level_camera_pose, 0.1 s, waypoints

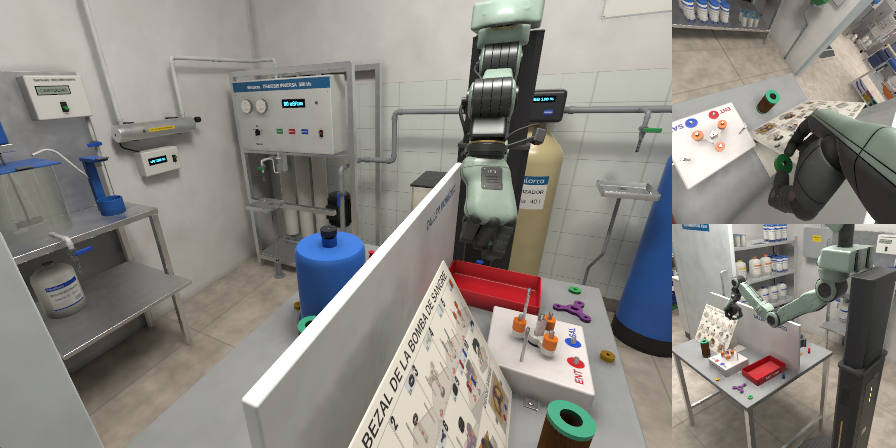R 259 292 565, -5 95 32, -13 32 -94, 13, tips 22 34 129, 23 78 130, 8 53 78, -13 50 70. Base. Camera 576, -2 38 92, 100 5 0
R565573391495595532487532406013t500500500i500500500m500500500r500500500 B500500500

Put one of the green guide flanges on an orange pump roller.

R575589389492597523487522403000t500503499i500497499 B500499500
